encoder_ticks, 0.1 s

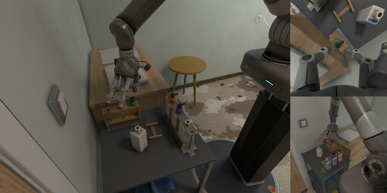R joints -7 43 -25 93 12 57 -100, 655 -98 1037, 4 6 -100, 58 81 7, 42, tips 0 -33 176, 30 125 157, 0 32 178, -30 125 157. Torso joints 893. Base. Camera 636 487 1461, -6 -78 -62, -99 13 -7
1969,2532,1764,3103,2185,2702,908,42,0,-33,176,30,125,157,0,32,178,-30,125,157,893,0,0,2048

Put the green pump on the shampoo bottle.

1975,2541,1773,3104,2191,2688,900,42,0,-33,176,30,125,157,0,32,178,-30,125,157,892,0,0,2048
